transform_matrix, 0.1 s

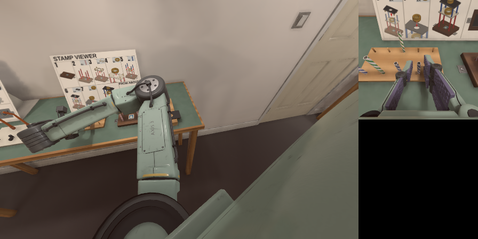R 818 106 57, 75 -30 -58, -37 -93 0, 24. Base. Camera 221 -44 515, 56 -38 -74, -56 -83 0
matrix: 0.542 -0.373 0.753 0.818 -0.217 -0.928 -0.304 0.106 0.812 0.001 -0.583 0.057; gripper: 0.024
base: 0.000 0.000 0.000

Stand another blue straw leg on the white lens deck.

matrix: 0.543 -0.372 0.753 0.818 -0.217 -0.928 -0.303 0.105 0.812 0.001 -0.584 0.057; gripper: 0.000
